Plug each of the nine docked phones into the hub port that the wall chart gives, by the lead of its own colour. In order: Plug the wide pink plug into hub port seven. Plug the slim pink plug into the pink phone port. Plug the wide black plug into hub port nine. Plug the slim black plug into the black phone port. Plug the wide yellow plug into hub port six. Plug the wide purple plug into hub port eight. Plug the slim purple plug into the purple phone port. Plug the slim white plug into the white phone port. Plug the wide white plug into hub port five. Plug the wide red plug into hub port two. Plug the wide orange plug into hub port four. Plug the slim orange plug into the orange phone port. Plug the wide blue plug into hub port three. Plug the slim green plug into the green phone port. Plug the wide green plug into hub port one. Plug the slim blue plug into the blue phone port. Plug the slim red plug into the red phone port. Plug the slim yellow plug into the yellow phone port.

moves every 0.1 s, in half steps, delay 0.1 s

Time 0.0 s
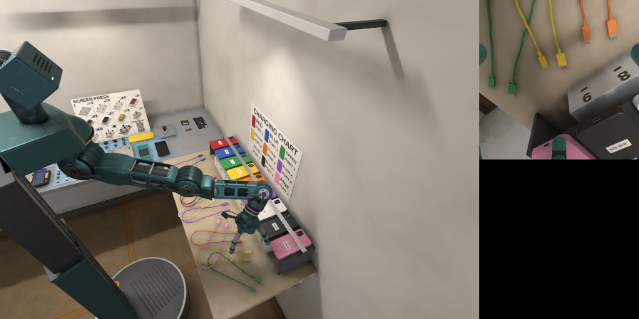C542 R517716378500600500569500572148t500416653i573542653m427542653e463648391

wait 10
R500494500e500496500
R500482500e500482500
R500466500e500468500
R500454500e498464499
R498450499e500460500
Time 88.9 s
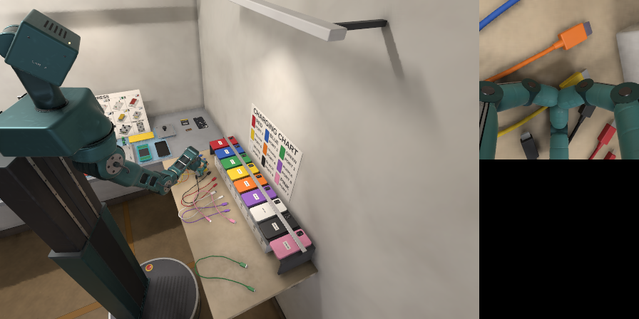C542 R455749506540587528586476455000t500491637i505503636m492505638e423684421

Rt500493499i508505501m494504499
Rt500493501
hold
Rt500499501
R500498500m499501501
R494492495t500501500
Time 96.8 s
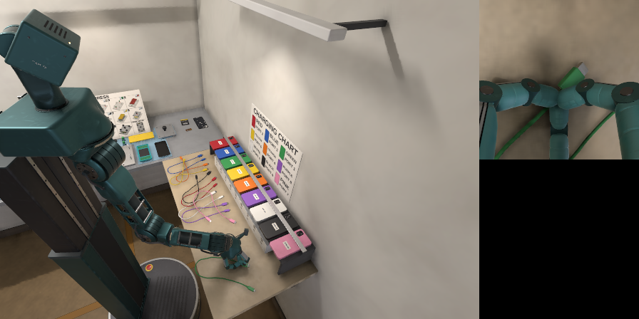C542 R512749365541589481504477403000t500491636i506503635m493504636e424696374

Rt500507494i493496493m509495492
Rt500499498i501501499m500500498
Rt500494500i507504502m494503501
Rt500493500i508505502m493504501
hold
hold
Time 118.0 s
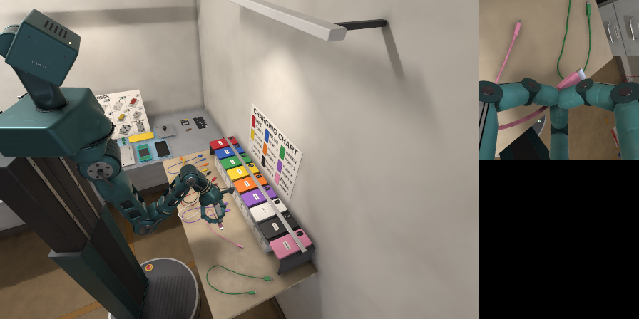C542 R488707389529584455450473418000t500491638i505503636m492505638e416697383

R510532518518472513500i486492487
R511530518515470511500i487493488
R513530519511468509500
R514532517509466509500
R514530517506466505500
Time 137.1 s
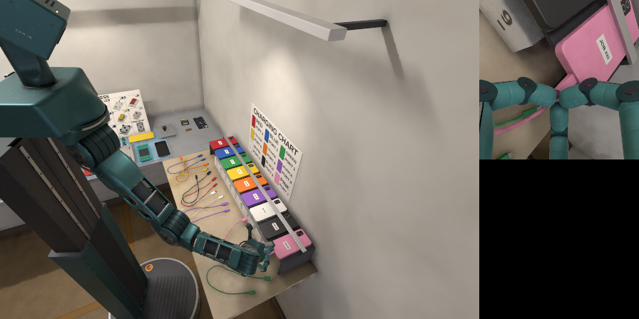C542 R538722363562571531570467437009t500486636i510506635m489506636e454667358

hold
R498498499t500501500
R491492496
R482486492
R466482493500498496500
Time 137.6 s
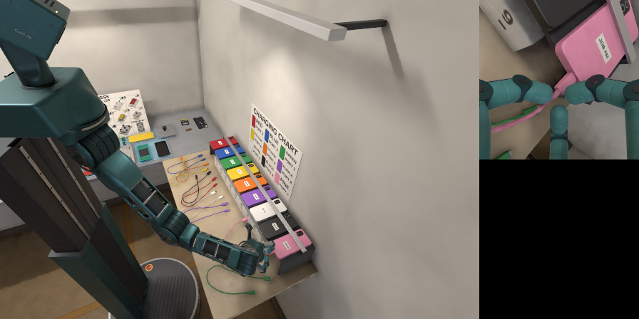C542 R537721362562572531570467437015t500484637i513508636m486508637e453668358

R451482502501496494500
R448488536502492490500
R452496575502488490500
R453504597500488496500
R454508600497488501500
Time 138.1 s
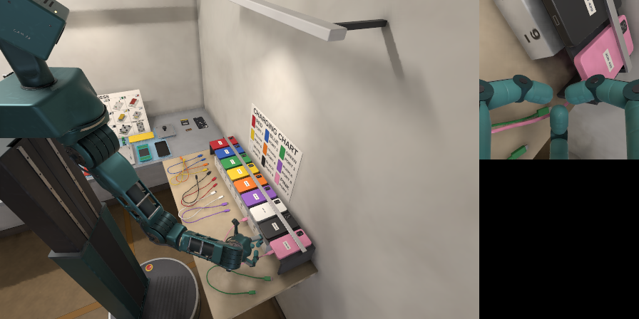C542 R526717369565567535571463441015t500484637i513508636m486508637e440676364

R454514596494488504500
R453518593493486506500
R453518593494486508500
R453518593493488510500
R453518593492488512500
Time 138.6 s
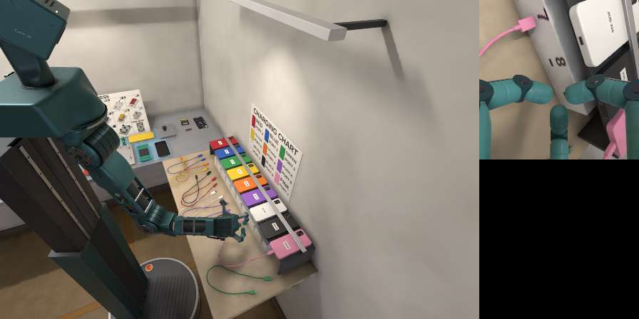C542 R513721396558572539579463451015t500484637i513508636m486508637e429681375

R453518593492486514500
R453518593492486512500
R450520594493486510500
R450518594497488507500
R451518592497488505500
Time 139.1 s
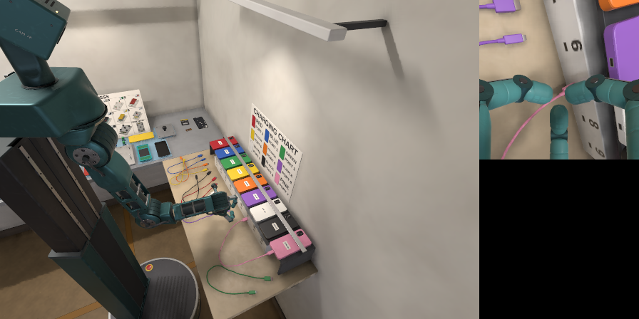C542 R500726421545581538588468464015t500484637i513508636m486508637e424682382

R451518592497486505500
R450518594496486505500
R452518595496486505500
R452516595498486504500
R452516595498486504500
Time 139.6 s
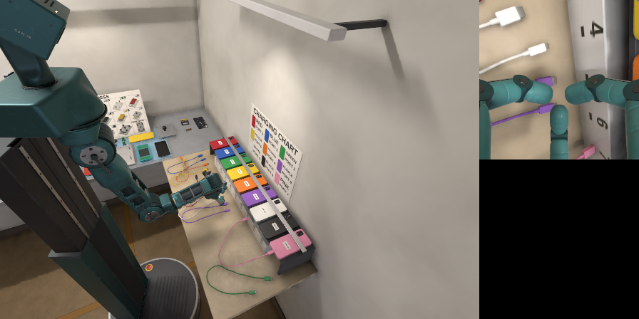C542 R486731447537584539593471476015t500484637i513508636m486508637e424682388

R452518595497486505500
R454518596497488505500
R454518596496488505500
R454516596496486505500
R454516591497486505500
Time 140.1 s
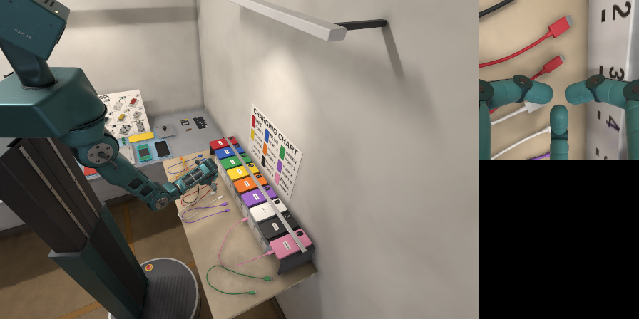C542 R473737473529587540596474488015t500484637i513508636m486508637e427679401

R458518582497488505500
R463518571498490504500
R475514550499492502500
R483510532499494502500
R491504516
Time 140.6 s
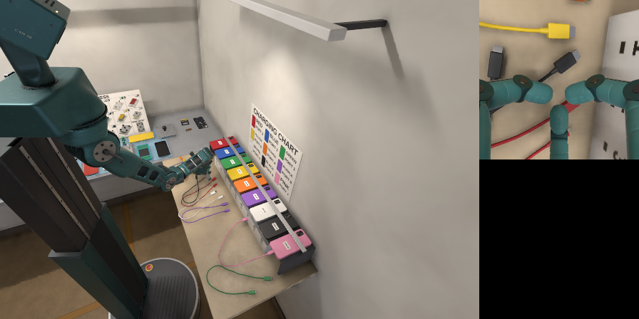C542 R463741494522589540597477498015t500484637i513508636m486508637e431671417

hold
hold
R501500498
R502502501
R504514506500502500500
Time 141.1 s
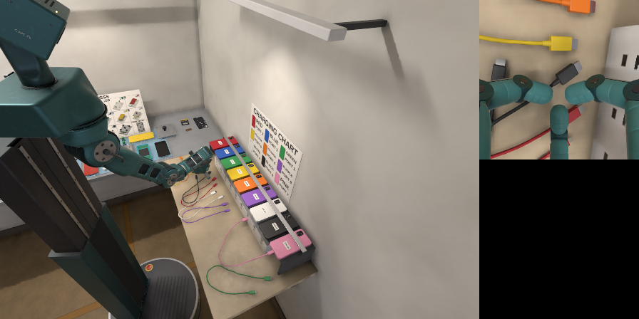C542 R462742496521589540597477499015t500484637i513508636m486508637e432669419

R508524512501506498500
R508526512502506496500
R507522510502504496500
R504516506
R503510503
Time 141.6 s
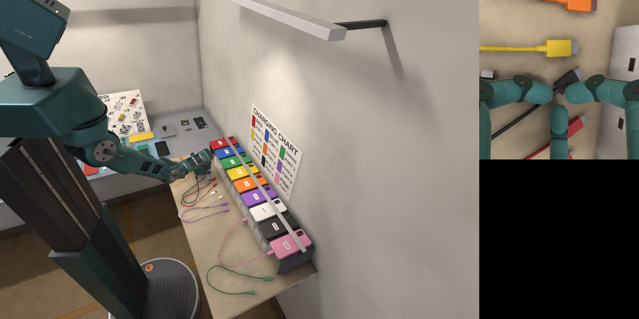C542 R463748498524588540597475496015t500484637i513508636m486508637e434666424

R501508503498500504500
R501506503
hold
R501502498499500502500
hold
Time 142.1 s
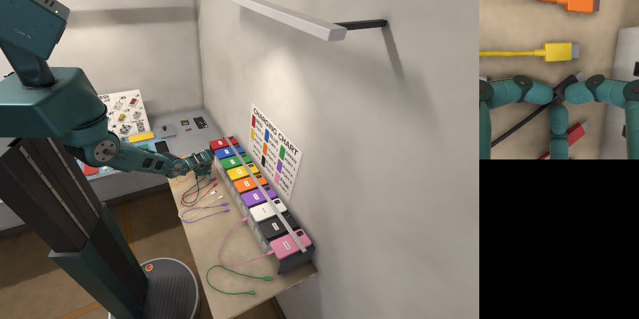C542 R464749499523589539597477496015t500484636i513508636m486508636e436663426

hold
Rt500503500i498499500m502499500
Rt500505500i496498500m504498500
R498502499
Rt500505497i493496495m507496495
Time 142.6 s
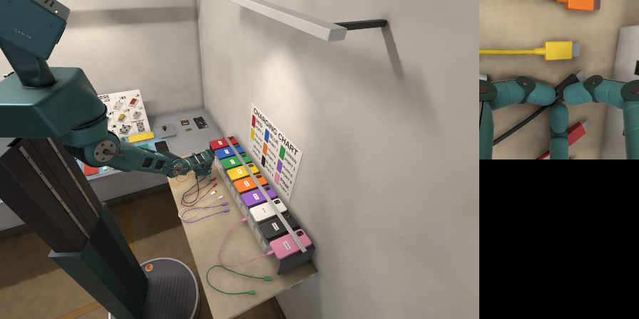C542 R464749499523589539597477496009t500488636i511507636m488507636e437662427

R499504502t500510493i486492489m514492489
Rt500510493i486492489m514492489
Rt500507496i493496496m510494493
R500502500
hold
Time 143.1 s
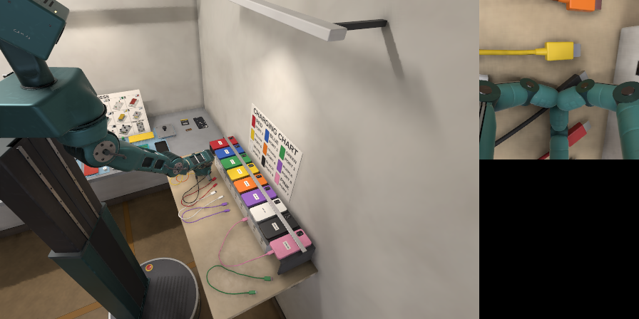C542 R464750499523589539597477496001t500490635i506503633m491505636e437662427

Rt500506496i495497497m508495494
Rt500504498i497498499m506496496
hold
R499498502504502500500t500509494i491495493m512493490
R499494502508504497500t500514489i485491486m519489483
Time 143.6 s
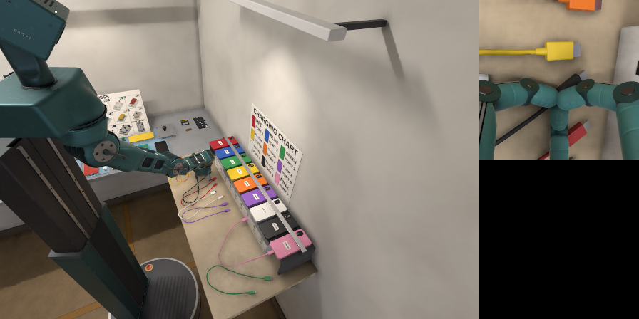C542 R464750499523589539597477495001t500490636i506503634m491505636e437662427

R498486499510508493500t500513490i486492488m517490485
R496474494512512492500t500511493i489494492m514492489
R492450488512516492500i489494491m514492488
R491428485510520493500t500512491i488493489m516491486
R490416484507526494500t500514490i486492487m518490484
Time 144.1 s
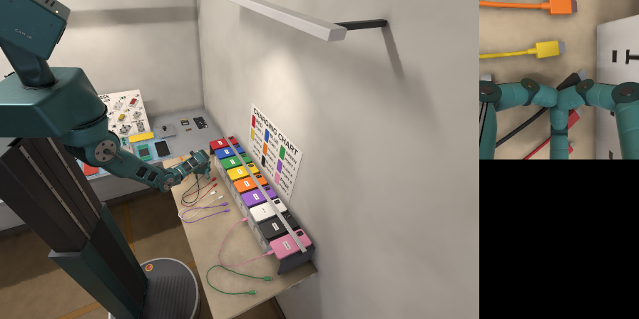C542 R463741497532584544595473483000t500491636i505503634m491505637e429673415

R491416487503532497500t500515488i484491485m520489482
R492424490501534498500m520489481
R493434490500536500500t500516488
R493436492501536498500
R492428490502536496500t500514489i486492487m518490484
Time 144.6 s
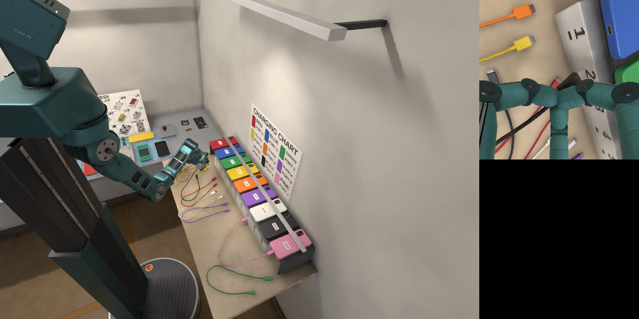C542 R461720494546582534585472455000t500491637i505503635m491505637e421678408

R490416484503530493500t500512491i488493490m515491487
R489406482508520486500t500513490i487492488m517490485
R488404479511512476500t500514489i485491486m518489483
R487406476513506471500t500516487i483490484m520488480
R487408476515502467500
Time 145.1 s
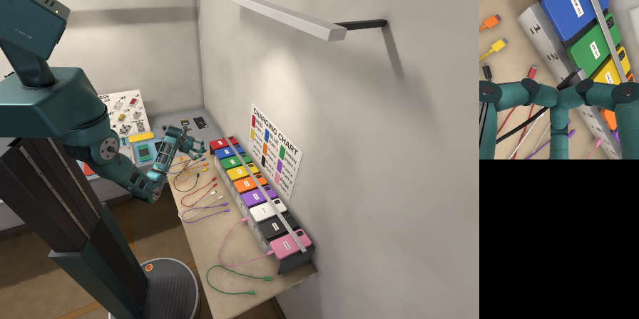C542 R458696489562572529569466437000t500491637i505503635m492505637e416679406

R488406474515500467500
R486404474515502467500
R485402471513506466500
R484406473512512470500
R485412475510520474500
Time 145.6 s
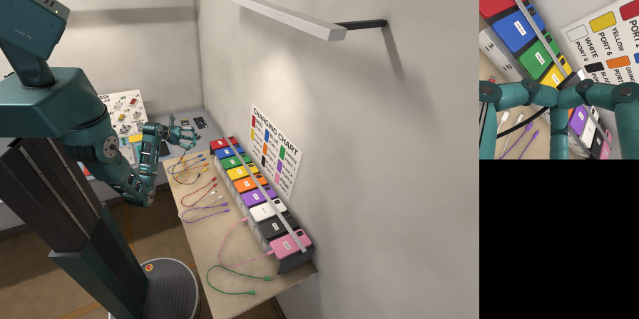C542 R455669482581546535556456430000t500491637i505503635m492505637e410681402

R488414479508528477500
R490414484505532480500
R493408486503532484500
R495402487503528484500
R499400484503520479500
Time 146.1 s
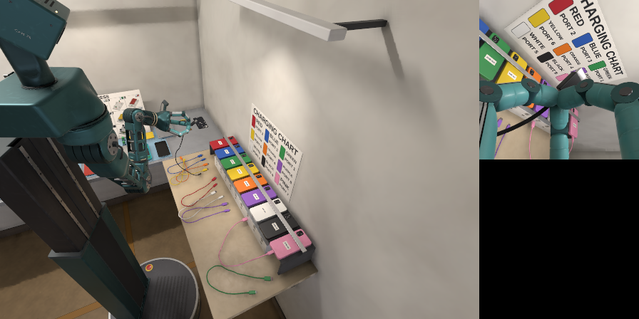C542 R452644476595528515527452416000t500491637i505503635m492505637e405676415

R501402483502512472500
R507406481502508472500t500514489i485492487m518490484
R510410478502510477500t500512491i488493489m516491486
R514420478500518485500i488493490m515491487
R519432478500530491500i488493489m516491486
